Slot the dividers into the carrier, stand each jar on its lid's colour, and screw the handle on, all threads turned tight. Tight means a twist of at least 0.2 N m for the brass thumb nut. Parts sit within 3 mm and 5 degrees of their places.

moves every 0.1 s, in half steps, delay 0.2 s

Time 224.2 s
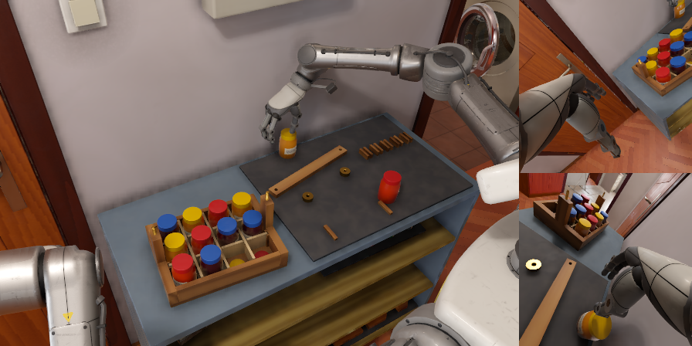C543 R521705514500600500412500453059t512513634i526588635m507589635r489543571e612635481 L421671355500600500534500406104t509510633i525388635m507387635r489387631e465667267

R515506524502508501500
hold
hold
R503498497500500500500
hold
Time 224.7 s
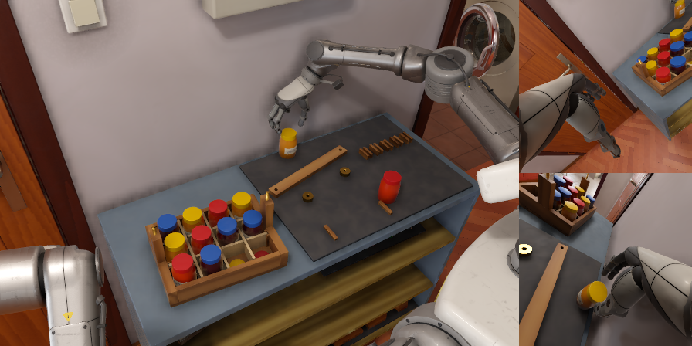C543 R526707526500600500406500465059t512513634i526588635m507589635r489543571e614637482 L421671356500600500534500406104t509510633i525388635m507387635r489387631e465667267

R503498499
R503500499
R502506501
R502518501
R503530499
R503530499
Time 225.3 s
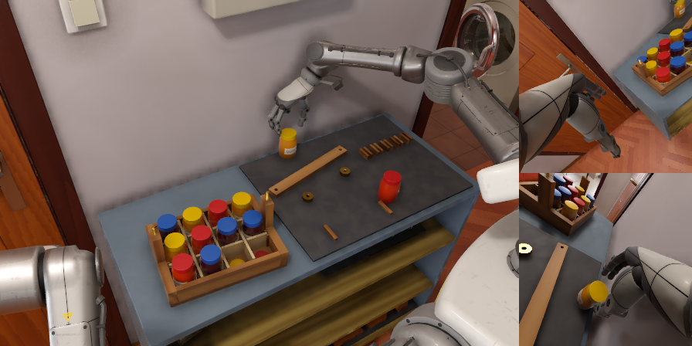C543 R526708526500600500406500465059t512513634i526588635m507589635r489543571e613638482 L421671355500600500534500406104t509510633i525388635m507387635r489387631e465667267

R503518499
R504508499
hold
hold
R503498499
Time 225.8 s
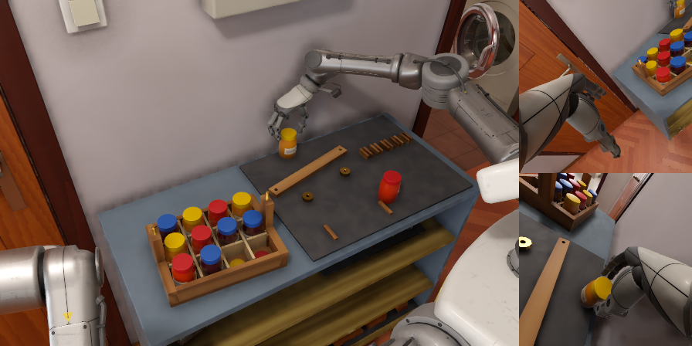C543 R526714526500600500406500465059t512513634i526588635m507589635r489543571e613642482 L421671355500600500534500406104t509510633i525388635m507387635r489387631e465667267

hold
Rt501503500i500496500m500497500
Rt501507500i500493500m500493500
R503500497t502510500i500490500m500490500
Rt502511500i500490500m500489500
Rt500503500i500495500m500495500
Rt500506499
Rt502523495i498491498m499491497r500500497
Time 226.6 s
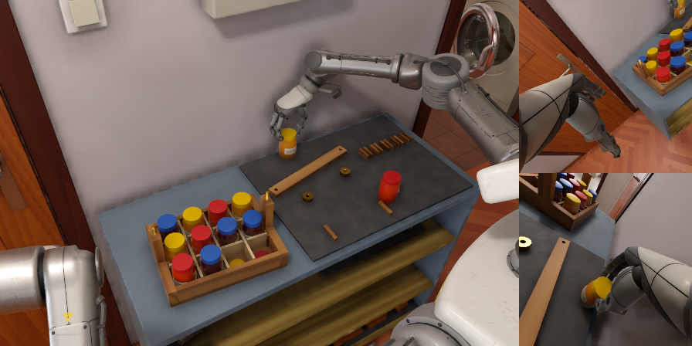C543 R526714526500600500406500465043t514521634i526580635m507581635r489543571e613642482 L421671355500600500534500406104t509510633i525388635m507387635r489387631e465667267

Rt504538488i498483495m499484494
R503498499t504541485i498480494m499481492r500500497
R503496499t504542484i498477493m500479492r500500497
R501486498t504541485r500500497
R499468496t504541485i497478494r500500497
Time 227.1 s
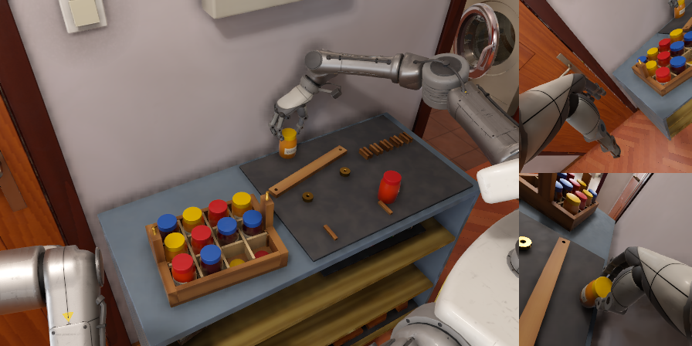C543 R526714526500600500406500465039t514523634i526578635m506579635r489543569e613642482 L421671355500600500534500406104t509510633i525388635m507387635r489387631e465667267

R493450483500496500500t504539486i496480494m499480493r500501497e489474494
R479436465500490500500t503535488i496482495m499482494r500501497e483468489
R463434442500484500500t503532490i497483496m499484495r500501497e475466487
R453444425500480500500t503530491i498484496m499485495e469470485
R450456416500478500500t502529492i498485497r500501498e462478486
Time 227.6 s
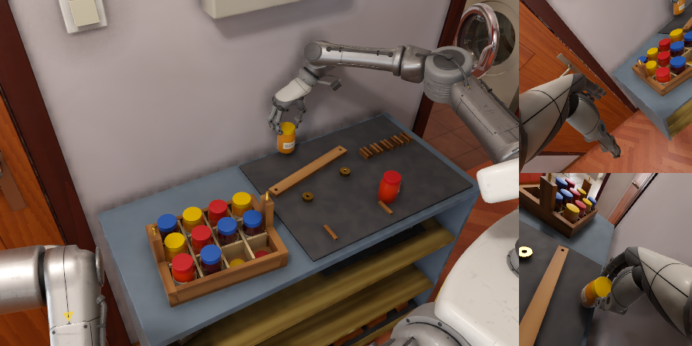C543 R524705522500600500407500462039t514523634i526577635m507578635r489544563e612636481 L421671356500600500534500406104t509510633i525388635m507387635r489387631e465667267

R449466411500476500500t502528493m499486496e461486484
R452474408499474502500t502527493r500502499e459490485
R456476405497474501500t502527493i498486497e459490483
R457478401498474499500t502526493m500487496e459490479
R461478401500474500500t502528492e458492481
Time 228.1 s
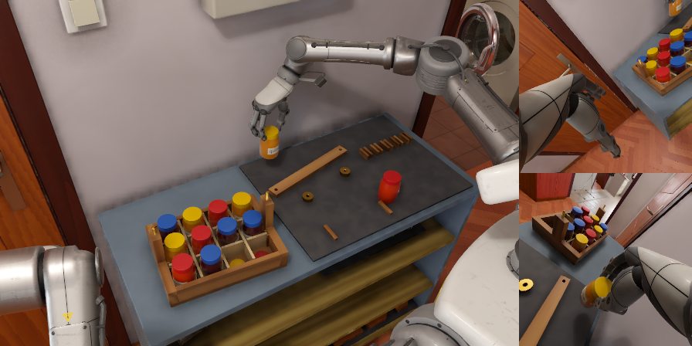C543 R511695502500600501416501446039t514522634i526577636m506578635r489545561e605629478 L421671355500600500534500406104t509510633i525388635m507387635r489387631e465667267

R464478400500474500500t502530491i498485496m500486495e459492479
R468478399499474502500t503532491i498484496m500485495e459490479
R471478398499474502500t503533490i498483496m500484495e459490477
R475478398498474499500t503533490e460494475
R480476397498474499500t503532490e463492474
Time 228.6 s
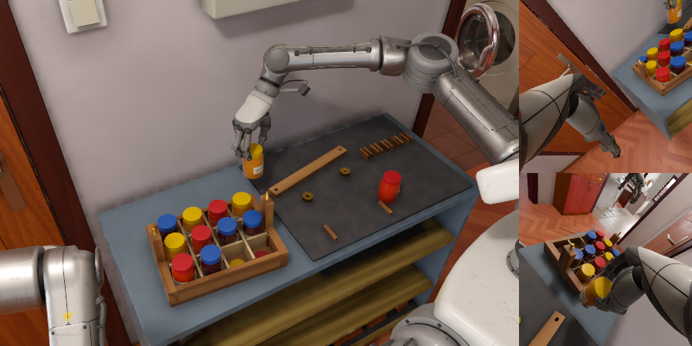C543 R499689476500600500432501427039t514522634i526577636m507578635r489547560e596624473 L420671355500600500534500406104t509510633i525388635m507387635r489387631e465667267

R483478394499476502500t502532491e460490475
R486480393499476502500t502531491i498484496m499485495e461490473
R489482394500474500500t502530491e460494471
R494492394498474499500t502529491i498485496m499486495e458498470
R496504394498474499500t502529492e458504470
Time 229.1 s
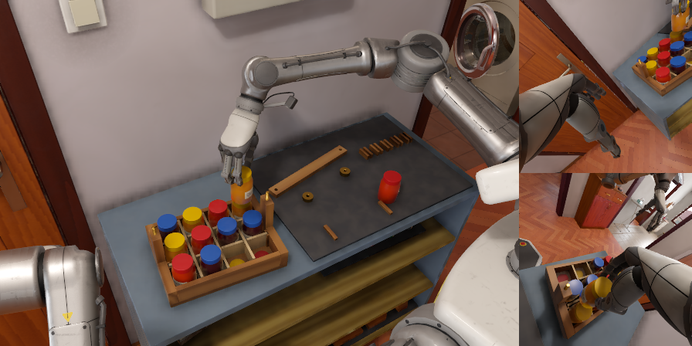C543 R492683445500600500453500412039t514522634i526577636m507578635r489547560e587620466 L421671355500600500534500406104t509510633i525388635m507387635r489387631e465667267

R499528408500478500500t502528492e462514476
R504556431499486502500t502529492e468532488
R504570459497492501500t502529491e476540496
R504564484t502530491e482536498
R503542497t502530491e487528500
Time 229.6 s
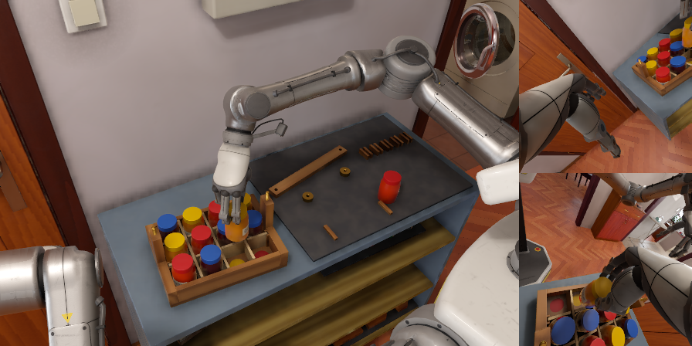C543 R490687421500600501472501404039t514522634i526577636m506578635r489547560e578621460 L420671355500600500534500406104t509510633i525388635m507387635r489387631e465667267

Rt502531491i497484496m500485495
R504500499t502531491
Rt502532491
Rt502532491
Rt502532491
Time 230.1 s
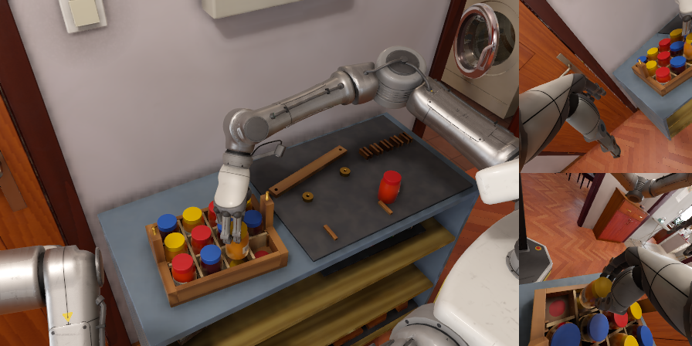C543 R490699418500600499474500403039t514522634i526577636m506578635r489547560e576626460 L421671356500600500534500406104t509510633i525388635m507387635r489387631e465667267

Rt502531491
R504496501t502531491
Rt502531491
Rt502531491
Rt502531491
Rt501531491
R504500501t501529492i499485496m500486496
R502506501t500525494i499487497m500488497
R502514501t500522495i499489497m500490497
R503524499t500520496i498490498
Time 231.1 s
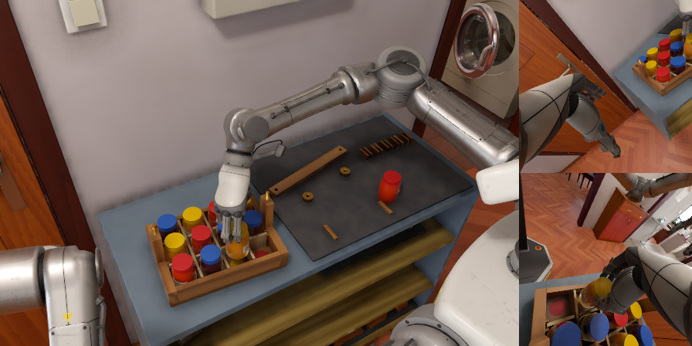C543 R491699418500600500474500403039t514522634i526577636m507578635r489547560e576627460 L421671355500600500534500406104t509510633i525388635m507387635r489387631e465667267

R503530499t500519496m500491497
R504538499t499518496i498491498
R504544499t499518496m500492498e488528498
R503536499t499517496i499492498m500493498e488518493
R503522499t499517497e491518497
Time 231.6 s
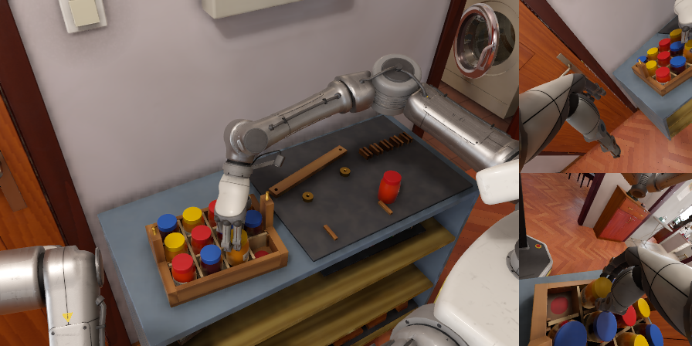C543 R490708418500600500474500403040t514521634i526577636m507578635r489547560e575631461 L421671355500600500534500406104t509510633i525388635m507387635r489387631e465667267

R504512499t499516497e494512498
R504506499t499516497e494510498
Rt499516497
R503500499t499516497
Rt499516497
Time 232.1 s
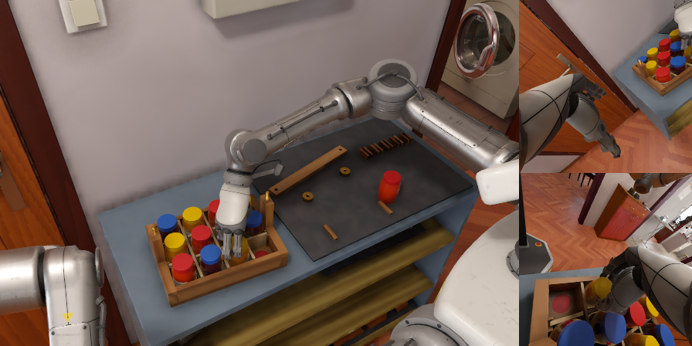C543 R491713418500600500474500403040t514521634i526577635m507578635r489547560e574634461 L421671355500600500534500406104t509510633i525388635m507387635r489387631e465667267

Rt499516497
Rt499492500i500505500m500504500
Rt498488500i499505501
Rt498488500i498506501m500504500
Rt499491499i499505500m500505500
Rt500500499m500505500
Rt501503500i501503499m500505500
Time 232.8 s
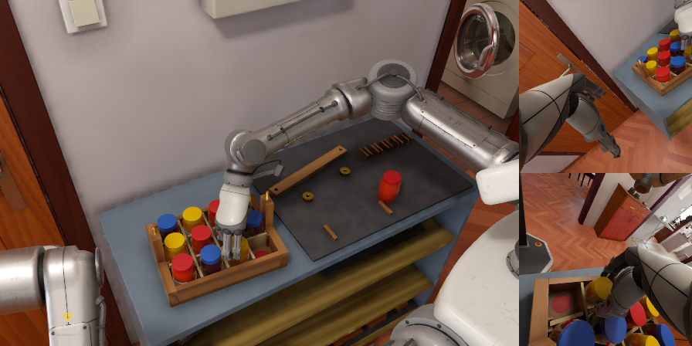C543 R490713418500600500474500403055t512511634i525582636m507582635r489547560e574634461 L421671355500600500534500406104t509510633i525388635m507387635r489387631e465667267

Rt501504501i500503500
Ri500503500
Rt500502500
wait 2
R506474500i501500500r500497511
R516448504
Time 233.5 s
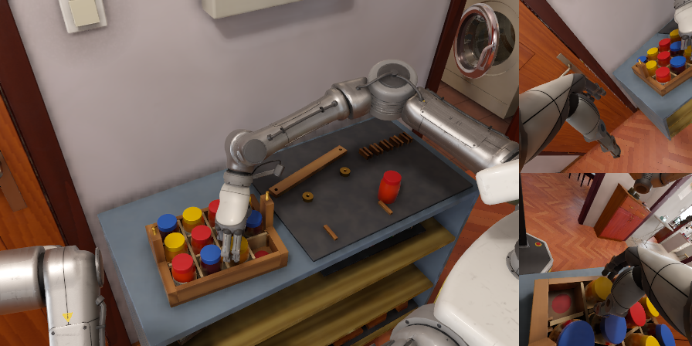C543 R490713418500600500474500403059t512513634i525588635m507588635r489547560e574634461 L421671355500600500534500406104t509510633i525388635m507387635r489387631e465667267

R543436509502504501500r500497508
R573440516500506500500r500500503e563442531
R596456524500508500500r500500501e582444538
R606474530500510500500e592454540
R609490533499512497500e596468539
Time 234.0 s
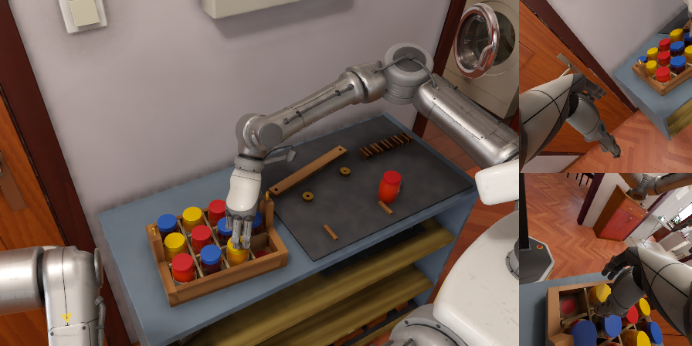C543 R499702420499600500472500404059t513514634i526588636m507588635r489543571e584625465 L420671355500600500534500406104t509510633i525388635m507387635r489387631e465667267

R608498537499512497500e598478535
R607504541499512497500e600484530
R606504543500512500500e602488524
R604504546500510500500e605492521
R605504551501510498500e607496515
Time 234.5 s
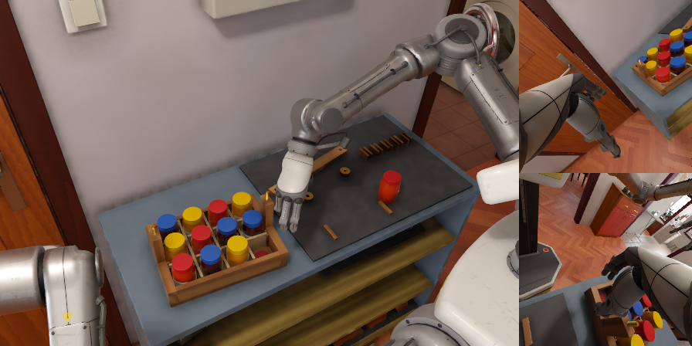C543 R527699429499600500461500408059t513514634i526588636m507588635r489543572e611615475 L421671355500600500534500406104t509510633i525388635m507387635r489387631e465667267

R602504554499512497500e603504510
R599504557499512497500e605508504
R597504561501510498500e605510498
R597504563501510498500e603512492
R593504566501512498500e598514487
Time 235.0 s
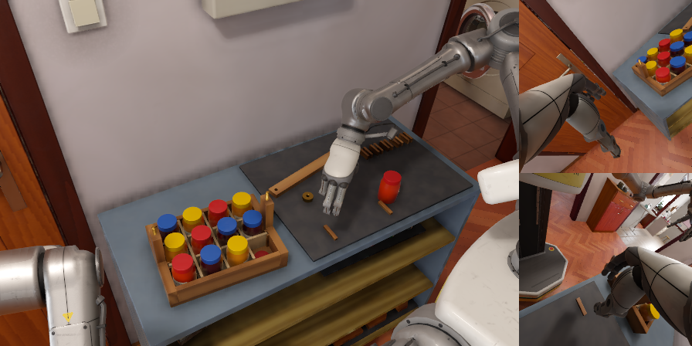C543 R551700441499600500453499412059t513514634i526588636m507588635r489543572e642613478 L421671355500600500534500406104t509510633i525388635m507387635r489387631e465667267

R592506569501512498500e593516483
R589506572501512498500e584518479
R585506576501510498500e574516478
R583512577501510498500e563516478
R575516574501510498500e549516482
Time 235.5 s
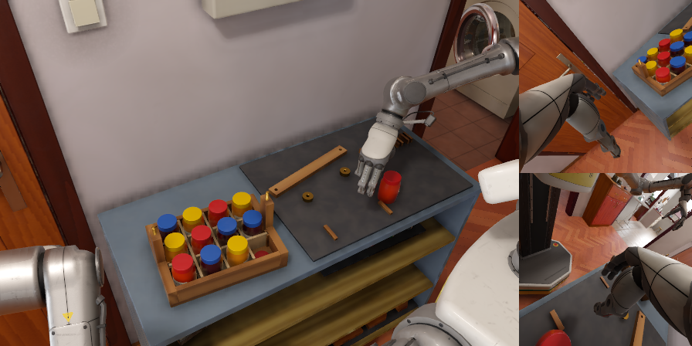C543 R578701460499600500442499418059t513514634i526588635m507588635r489543572e670617474 L421671355500600500534500406104t509510633i525388635m507387635r489387631e465667267

R559520560501508498500e529514489
R540522542501506498500
R520516522
hold
hold
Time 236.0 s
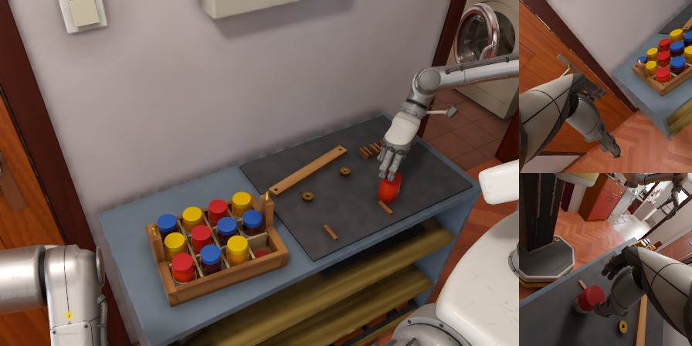C543 R594705476499600500437499423059t513514634i526588635m507588635r489543572e682621469 L421671356500600500534500406104t509510633i525388635m507387635r489387631e465667267

hold
hold
hold
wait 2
R500506500
R500512500
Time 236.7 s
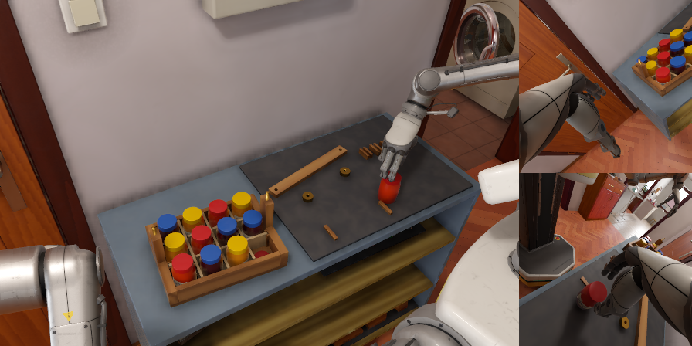C543 R595707478500600500436500423059t513514634i526588635m507588635r489543572e682621469 L421671356500600500534500406104t509510633i525388635m507387635r489387631e465667267

R502524501
R503532499
R503526499
R503514499
R503506499
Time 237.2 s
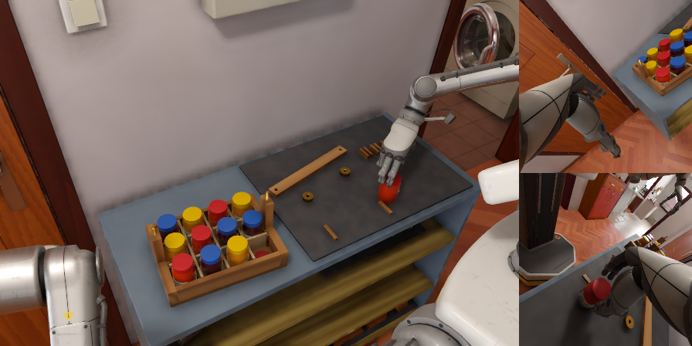C543 R595712478500600500436500423059t513514634i526588635m507588635r489543572e681623471 L421671356500600500534500406104t509510633i525388635m507387635r489387631e465667267

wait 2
Rt500502500i500498500m500498500
Rt501505500i500495500m500495500
Rt501508500i500492500m500491500
Rt502510500i500490500m500490500
Rt500503500i500498500m500498500
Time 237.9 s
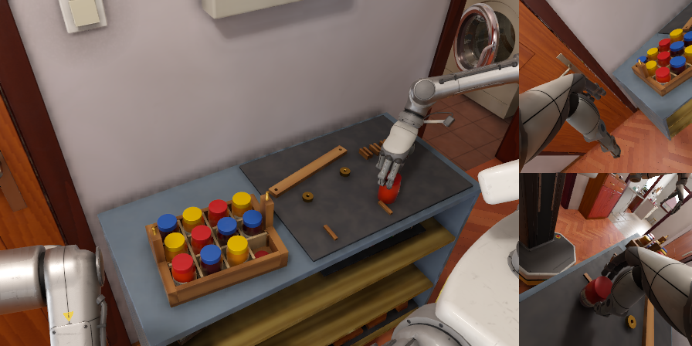C543 R595714478500600500436500423055t513515634i526586636m507586635r489543572e680624471 L421671356500600500534500406104t509510633i525388635m507387635r489387631e465667267

Rt501516497i499493499m500493498r500500498
Rt503531491i498486497m499486495r500500497
Rt504540486i498480495m499480493r500500497
Rt504538486i498480494r500500497
R501498498t504539486i498477494m500477492r500500497
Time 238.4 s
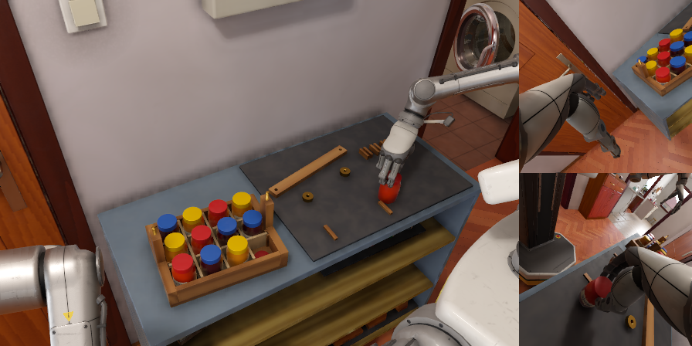C543 R595714478500600500436500423040t514523634i526580636m507580635r489543570e680624471 L421671356500600500534500406104t509510633i525388635m507387635r489387631e465667267

R501494496t504539486i497477494r500500497
R497482490t504540485m499478492r500500497
R488470481500498500500t504538486i497480495m499480493r500501497
R469464461500494500500t503535488i498482495m499482493r500501497
R451462442500492500500t503532490i498483496m500484495r500501497e469480510
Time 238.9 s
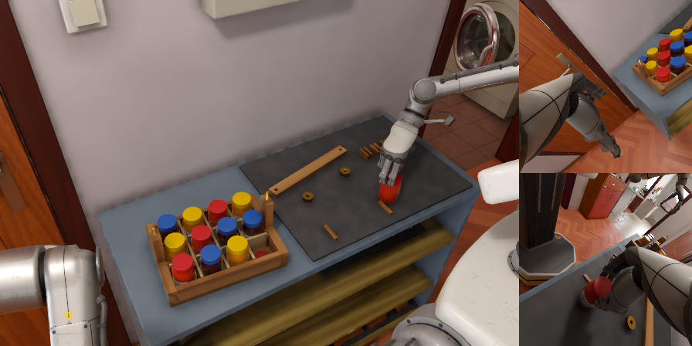C543 R595712477500600500436500423039t514523634i526578635m507578635r490544565e681623471 L421671356500600500534500406104t509510633i525388635m507387635r489387631e465667267

R438466431500492500500t502530491i498484496e452476515
R431472426500492500500t502529491i497485496m499485495r500501498e436478519
R427478427499490502500t502528492i497486497r499502499e429482521
R423482430499490502500t502527493m499486496e418484521
R421484431497490501500t502529492i498485497m500485495e410486521
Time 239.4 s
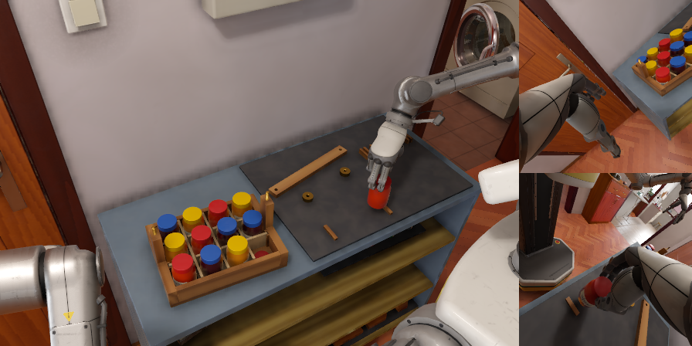C543 R583704465501600501440501420039t514523634i527578635m507579635r489545561e671618473 L421671355500600500534500406104t509510633i525388635m507387635r489387631e465667267

R417484434499490502500t502530491e400488517
R414484439499490502500t502530491i499484496e398488512
R410484442499490502500t502532490i498483496m500484494e395488507
R408484448499490502500t502533489m500483494e393494502
R407484452499490502500t502534489e393498497
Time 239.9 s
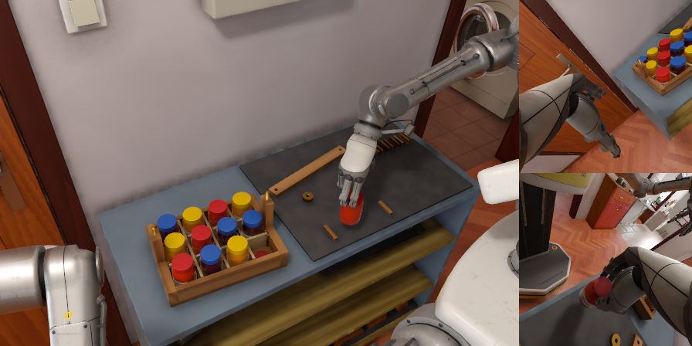C543 R559700445501600501449501414039t514523634i526578636m507579635r488547560e647613478 L421671355500600500534500406104t509510633i525388635m507387635r489387631e465667267

R407484456499490502500t502534489e395504492
R404482459499490504500t502534489i498482495e396510488
R403486463499490504500t502534489e398514482
R402490467499492502500t502533489i498483495e397518478
R402494471499492502500t502533490i498483496e398528476
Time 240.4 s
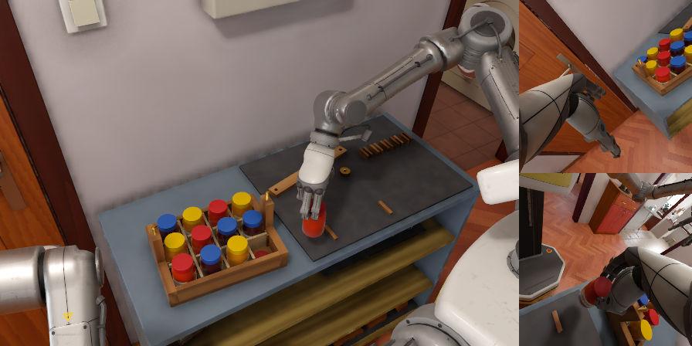C543 R533696432501600500458501409039t514523634i526578636m507578635r488547560e619612476 L421671355500600500534500406104t509510633i525388635m507387635r489387631e465667267

R408502477499492502500t502533490i498484496e407534475
R431516486501494503500t502533489
R457522491501496503500t502533490i497484496
R482514498t502532490m499484494
Rt502532490
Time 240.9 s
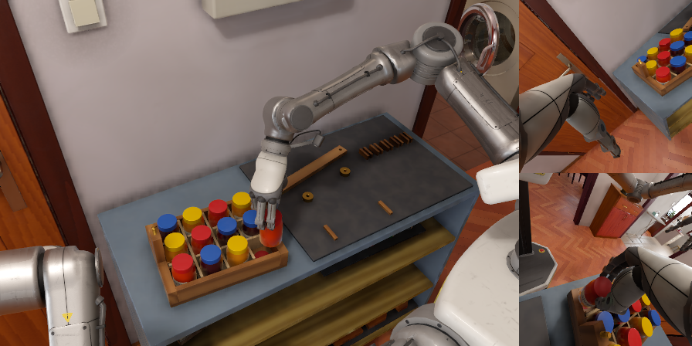C543 R508696424501600500465500406039t514523634i527578635m507578635r488547560e594618469 L420671355500600500534500406104t509510633i525388635m507387635r489387631e465667267

R504500501t502532490m499484495
Rt502533490
R503498499t502533490
Rt502533490
Rt502533490
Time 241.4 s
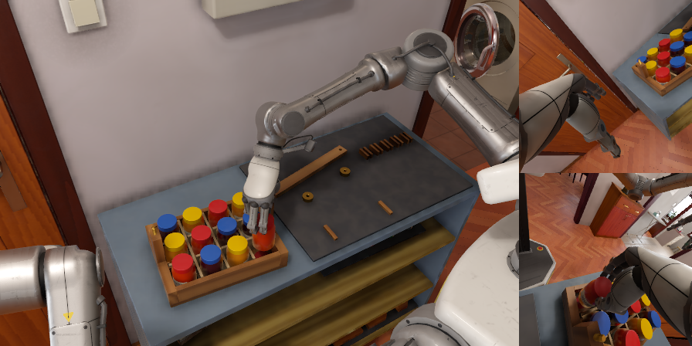C543 R506699424500600500466500406039t514523634i526578635m506578635r488547560e591621469 L421671355500600500534500406104t509510633i525388635m507387635r489387631e465667267

R504496499t502532490
Rt501532490
Rt501532490
Rt501532490
Rt501532490
R502500501t500528492i498486497m500487496
R499504502t500524494i499488498m500488497
R499508502t499521495i499489498m501489497
R500508500t499519496i499490498m501490497
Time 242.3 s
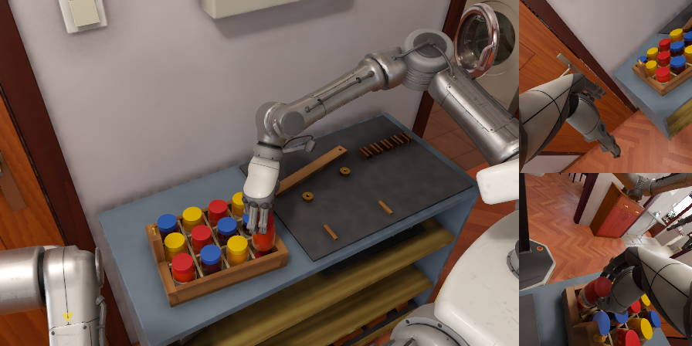C543 R505699424500600500466500406039t514523634i526578635m506578635r488547560e591621469 L421671355500600500534500406104t509510633i525388635m507387635r489387631e465667267

R503512499t499518496i498491498m500491497
R503520499t499517496
R503532499t499517496i499492498e487522500
R504544499t499516497m500492498e485524499
R504542499t499516497e487524500
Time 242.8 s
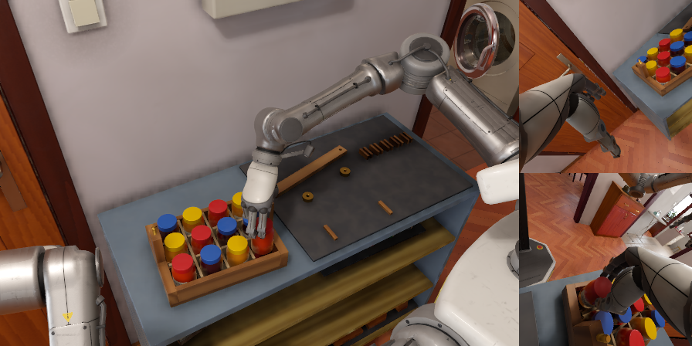C543 R505703424500600500466500406040t514522634i526578636m507578635r488547560e590623469 L421671355500600500534500406104t509510633i525388635m507387635r489387631e465667267

R503528499t498516497i499493499m500493498e489522500
R503516499t499516497e492514499
R503510499t499516497
Rt498516497
Rt498516497
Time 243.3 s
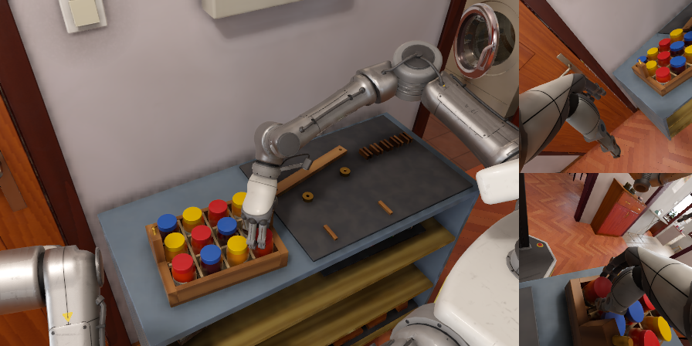C543 R505713424500600500466500406040t514522634i526578635m507579635r488547560e588628469 L421671355500600500534500406104t509510633i525388635m507387635r489387631e465667267

R504500501t498516497
Rt498515497
Rt498515497
Rt498488500i499506500m500504500
hold
Rt498488500i498507501
R503500499t499494499i500506500m500504500
Rt500501500m500505500
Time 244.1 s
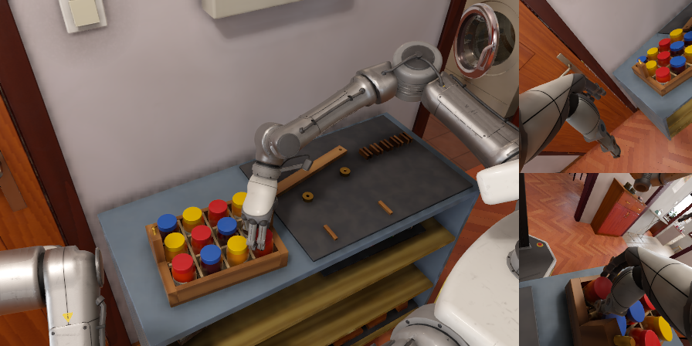C543 R505713424500600500466500406051t513515634i525582635m507581635r488547560e588628469 L421671355500600500534500406104t509510633i525388635m507387635r489387631e465667267

Rt501504500
Rt501505500m500503500
Rt500502500
Rm499501500
hold
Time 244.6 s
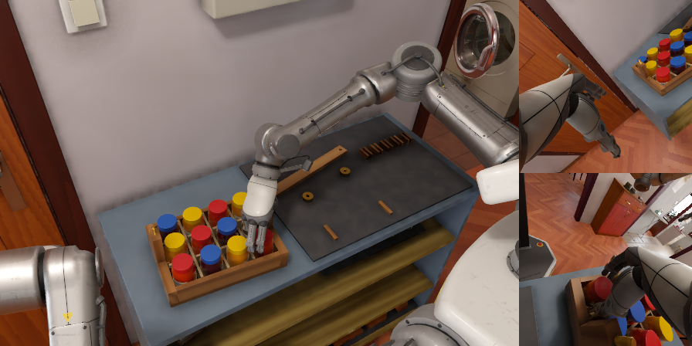C543 R505713424500600500466500406058t513514634i525588635m507588635r488547560e588628469 L421671355500600500534500406104t509510633i525388635m507387635r489387631e465667267

hold
R503476499t500502500i500499500m500499500r501497511
R503450499t500507500i500497500m500497500r501497510
R502426501t500502500i500499500m501499500r500498509e508466495
R502412505t500499500e507462492
R494406521498500495500r500500501e501474492
R486418540495500490500e485490488
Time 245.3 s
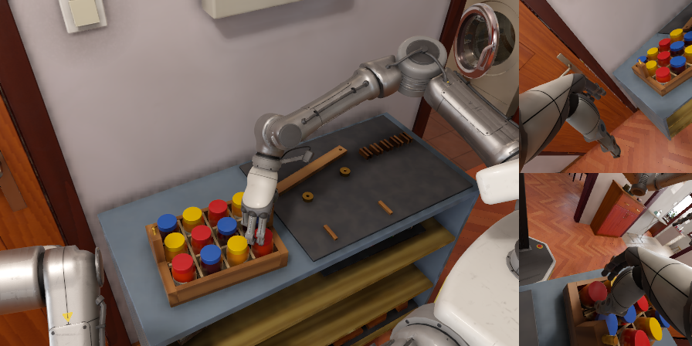C543 R505704424500600500466500406052t513518634i525586636m506586635r489544570e590624469 L421671355500600500534500406104t509510633i525388635m507387635r489387631e465667267

R474460559493500485500e465530490
R471506568493500483500e450568492
R481552553497500486500e455574494
R493578525498500493500e470560495
R502574507
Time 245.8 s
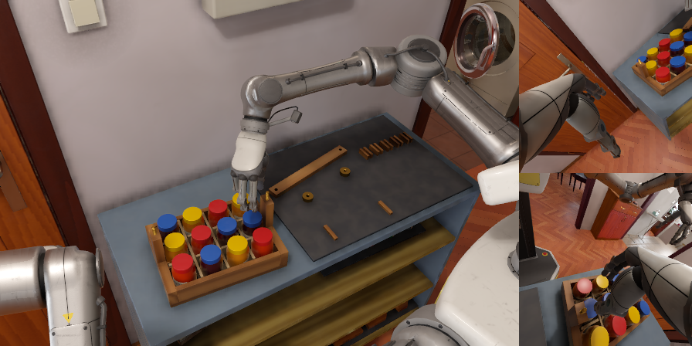C543 R500690436510599496466499406056t513515634i525587635m507587635r489544571e586626467 L421671355500600500534500406104t509510633i525388635m507387635r489387631e465667267

R504554499
R503528499
hold
hold
hold
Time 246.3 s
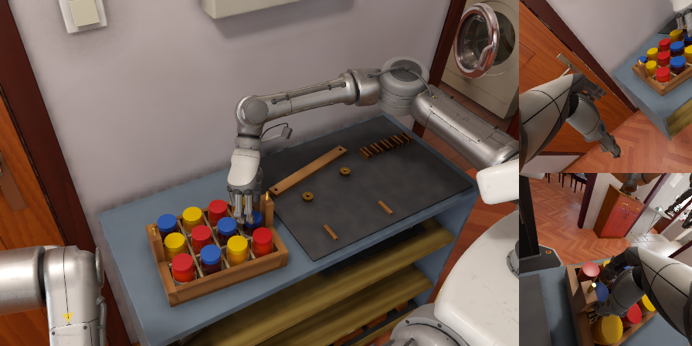C543 R499705439513599495466500406056t513515634i525587635m507587635r489544571e582636467 L421671355500600500534500406104t509510633i525388635m507387635r489387631e465667267

R504504499
R503512497
R503522497
R503530499
R503526499
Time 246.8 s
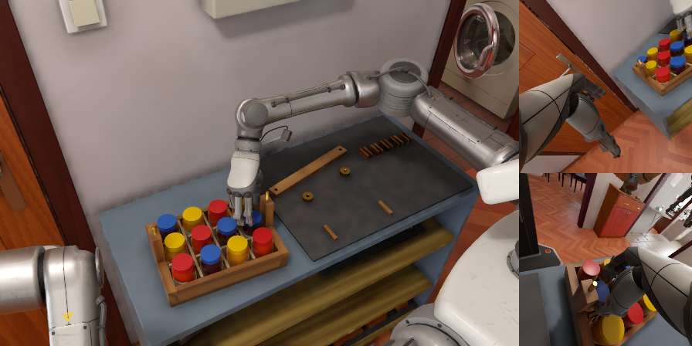C543 R499707439513599495466500406056t513515634i525587635m507587635r489544571e582637468 L421671355500600500534500406104t509510633i525388635m507387635r489387631e465667267

R503514499
R504506499
Re493500495
hold
hold
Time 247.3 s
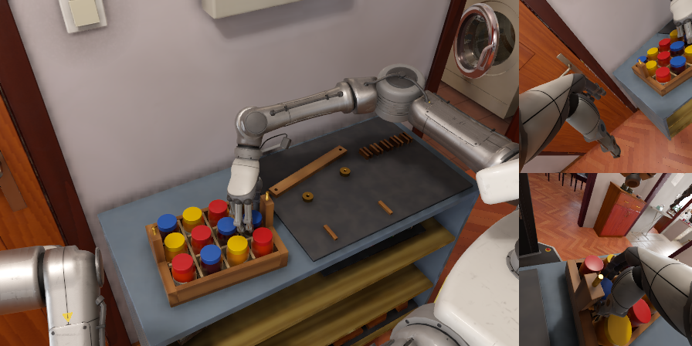C543 R499713439513599495466500406056t513515634i525587635m507587635r489544571e582641468 L421671355500600500534500406104t509510633i525388635m507387635r489387631e465667267

Rt500502500i500498500m500498500
Rt501505500i500495500m500494500
Rt501509500i500492500m500491500
Rt502510500i500490500
Rt501504500i500495500m500498500
Rt500500499i500499500
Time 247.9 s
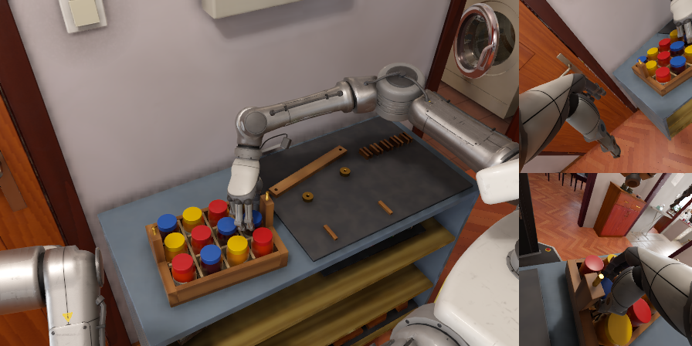C543 R499713439513599495466500406044t514521634i525581636m507580636r489544571e582640468 L421671355500600500534500406104t509510633i525388635m507387635r489387631e465667267

Rt500506499i500497499m499496499r500500499
Rt501513498i499494499m499493498r500500497
Rt501517497i499493498m500492497r500500497
Rt501516497r500500497
Rt501516497i499492499m500491498r500500497
R503496499t501516497r500500497
